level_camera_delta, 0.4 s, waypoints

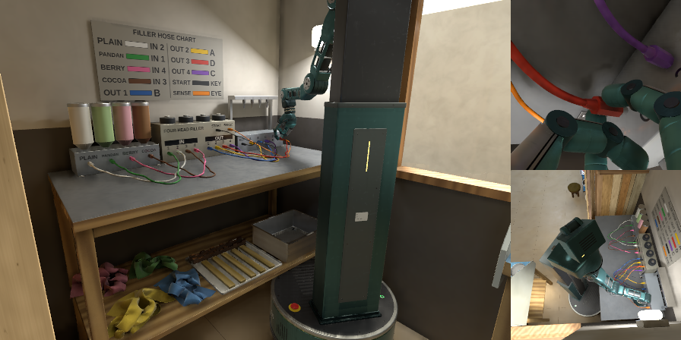R 142 237 1601, -30 89 35, -57 -46 69, 22, tips 0 29 106, 13 7 150, -12 7 150. Base. Camera 298, 0 25 97, 100 -1 0

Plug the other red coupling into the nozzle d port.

R498503502500500500486t500500501i479487485m521488485 B500500500
